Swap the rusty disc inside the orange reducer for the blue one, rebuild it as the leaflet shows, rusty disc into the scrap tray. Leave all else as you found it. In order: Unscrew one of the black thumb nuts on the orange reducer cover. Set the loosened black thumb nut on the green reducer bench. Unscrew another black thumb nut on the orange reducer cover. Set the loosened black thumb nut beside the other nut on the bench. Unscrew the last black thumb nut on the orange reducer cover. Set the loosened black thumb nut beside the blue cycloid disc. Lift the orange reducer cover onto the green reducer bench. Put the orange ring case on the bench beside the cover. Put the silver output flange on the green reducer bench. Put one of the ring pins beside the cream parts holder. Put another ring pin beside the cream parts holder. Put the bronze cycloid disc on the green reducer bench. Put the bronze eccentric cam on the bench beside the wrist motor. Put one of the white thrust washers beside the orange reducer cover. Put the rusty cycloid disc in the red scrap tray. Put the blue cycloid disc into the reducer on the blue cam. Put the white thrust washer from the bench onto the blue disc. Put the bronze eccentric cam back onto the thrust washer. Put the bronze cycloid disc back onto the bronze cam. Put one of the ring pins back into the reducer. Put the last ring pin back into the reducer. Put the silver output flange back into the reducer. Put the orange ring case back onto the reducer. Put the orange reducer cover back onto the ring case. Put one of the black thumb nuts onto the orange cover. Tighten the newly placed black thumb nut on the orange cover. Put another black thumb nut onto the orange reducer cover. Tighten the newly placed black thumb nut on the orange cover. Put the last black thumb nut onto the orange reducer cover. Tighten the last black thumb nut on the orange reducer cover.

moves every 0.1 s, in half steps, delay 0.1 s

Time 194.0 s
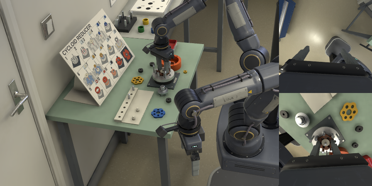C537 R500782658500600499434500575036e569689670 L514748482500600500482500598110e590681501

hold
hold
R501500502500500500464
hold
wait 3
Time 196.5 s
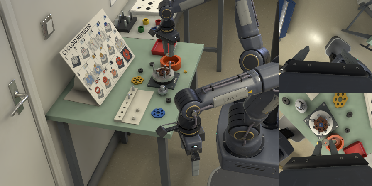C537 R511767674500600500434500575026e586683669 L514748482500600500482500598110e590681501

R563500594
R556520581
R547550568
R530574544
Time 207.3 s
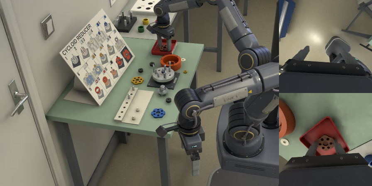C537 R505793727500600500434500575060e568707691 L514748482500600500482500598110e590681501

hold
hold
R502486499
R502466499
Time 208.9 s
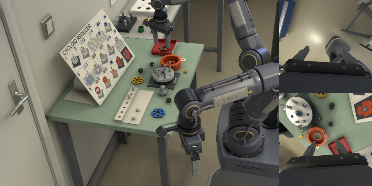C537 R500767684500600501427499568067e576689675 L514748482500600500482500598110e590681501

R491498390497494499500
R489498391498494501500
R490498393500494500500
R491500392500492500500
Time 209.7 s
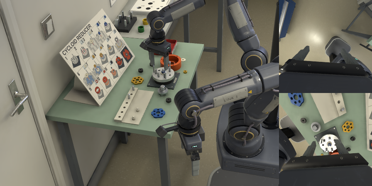C537 R495767637500600501421500561067e566686664 L514748482500600500482500598110e590681501

R490498393498494501500
R490500393498492501500
R491500390500492500500
R491498392500494500500e450512459
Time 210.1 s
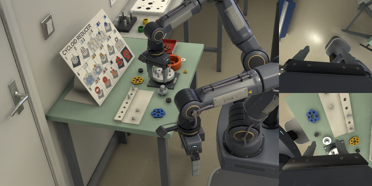C537 R493767617500600501418500557067e557687656 L514748482500600500482500598110e590681501

R492512398498494501500
R493536413498494501500
R496558438
R497576463
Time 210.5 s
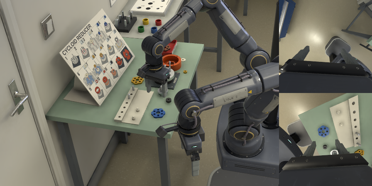C537 R491774598500600500416500554067e547692647 L514748482500600500482500598110e590681501

R501574485
R501554497
R503528501
R503510503500498500500
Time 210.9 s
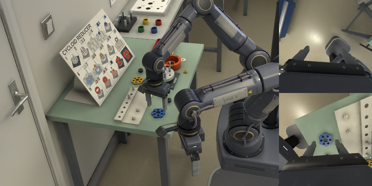C537 R491787596500600500416500554067e542695645 L514748482500600500482500598110e590681501

hold
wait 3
R503498503
hold
hold
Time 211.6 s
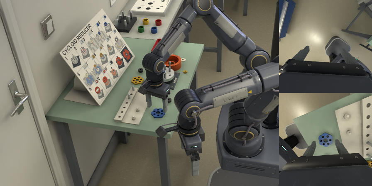C537 R491787596500600500416500554067e542695645 L514748482500600500482500598110e590681501

hold
R503514503
R504530505
R504536505
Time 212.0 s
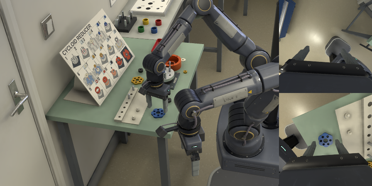C537 R491790597500600500416500554067e541696645 L514748482500600500482500598110e590681501

R503528501499500503500
R503518501
hold
hold
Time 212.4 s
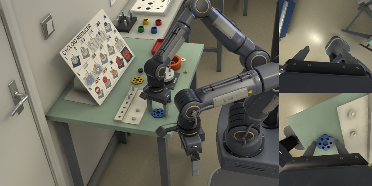C537 R491795597500600500416500554067e540697645 L514748482500600500482500598110e590681501

R503498501500500500460
R503498501500500500460
R502498499500500500460
hold
R503498501
R503498501500500500490
R503498501500500500490
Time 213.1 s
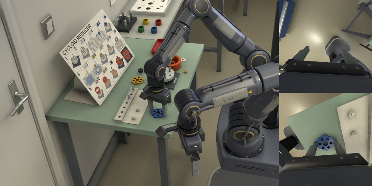C537 R491794597500600500416500554056e540698645 L514748482500600500482500598110e590681501

R503498501500500500490
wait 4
R503478501
R503456501
R503432501
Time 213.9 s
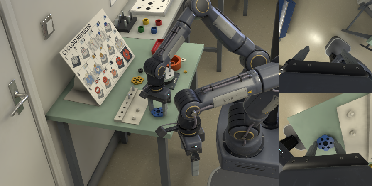C537 R491788597500600500416500554056e541696646 L514748482500600500482500598110e590681501

R503420501
R504414509
R505418524500502500500
R509436552500506500500
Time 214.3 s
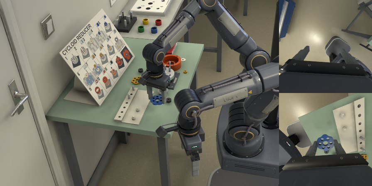C537 R491773599499600500416500554056e549690648 L514748482500600500482500598110e590681501

R514458578500512500500e545484545
R516480594500514500500
R518490604500514500500
R519496606500514500500
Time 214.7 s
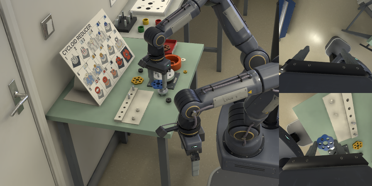C537 R494767618499600500421500562056e559687657 L514748482500600500482500598110e590681501

R517498603500514500500
R517500607500514500500
R518500604500512500500
R517498603500514500500
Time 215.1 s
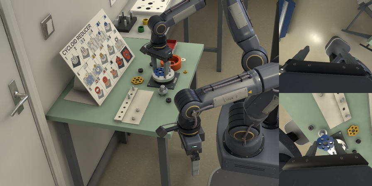C537 R498767641499600499428500569056e569685664 L514748482500600500482500598110e590681501

R517502601502514499500
R514524576502510499500
R509546552500506500500
R505546524500504500500
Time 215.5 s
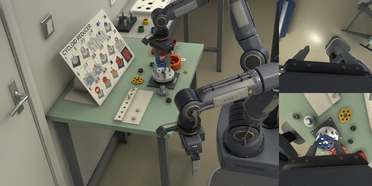C537 R500774658500600499434500575056e573686668 L514748482500600500482500598110e590681501

R503534507
R502518499
hold
hold
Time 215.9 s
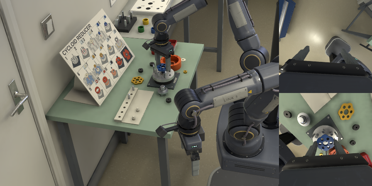C537 R500777658500600500434500575056e571687669 L514748482500600500482500598110e590681501

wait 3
R502498499
hold
hold
R502498499
hold
R499500498500498500500
R500504500
R502506499
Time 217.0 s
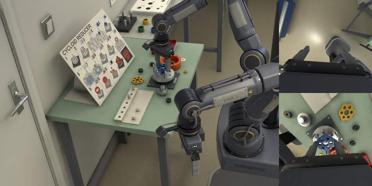C537 R500778658500600500434500575056e571687669 L514748482500600500482500598110e590681501

R503508501
R502508499
R502506499
R502506499
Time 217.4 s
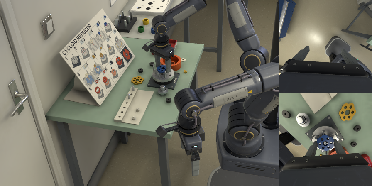C537 R500780658500600500434500575056e570688669 L514748482500600500482500598110e590681501

R503506501
R503506501
R502504499
R502502499
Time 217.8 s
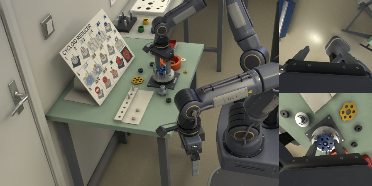C537 R500782658500600500434500575056e569688670 L514748482500600500482500598110e590681501

R502502499
hold
R502502499
R502504499
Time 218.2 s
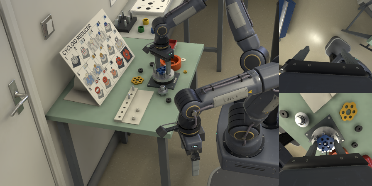C537 R500782658500600500434500575056e569688670 L514748482500600500482500598110e590681501

hold
R502504499500500500500
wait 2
R502502499
hold
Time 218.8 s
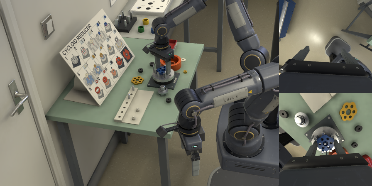C537 R500782658500600500434500575056e569688670 L514748482500600500482500598110e590681501

R500502500
hold
R501500497
R503500497
R504502499
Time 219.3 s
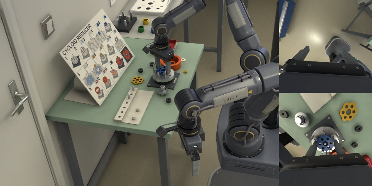C537 R500782658500600500434500575056e569688670 L514748482500600500482500598110e590681501

R504502500
R505500502
hold
R503502503
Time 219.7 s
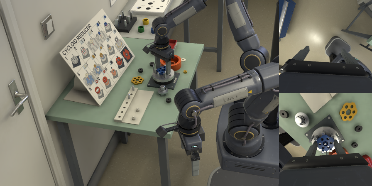C537 R500782658499600500434500575056e570688670 L514748482500600500482500598110e590681501

R501502502
hold
R500500500
hold
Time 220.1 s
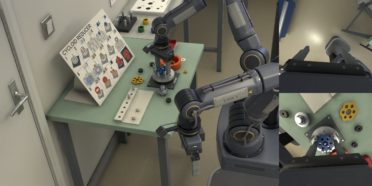C537 R500782658500600500434500575056e569688670 L514748482500600500482500598110e590681501

R502502499
hold
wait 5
R503504501
R504502500
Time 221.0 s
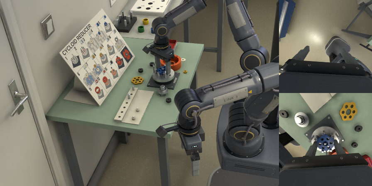C537 R500782658500600500434500575056e569688670 L514748482500600500482500598110e590681501

R503502497
R501502497
R500504500
hold
